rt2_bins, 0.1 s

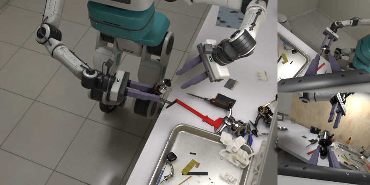R 397 311 887, -20 96 -17, 95 24 21, 31. L 384 402 1000, 12 -63 -77, -69 -61 39, 39. Camera 1175 630 1954, -56 -28 -78, -40 92 -5

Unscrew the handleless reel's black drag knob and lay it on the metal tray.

0 129 127 128 127 140 124 255 128 128 128 130 115 111 177
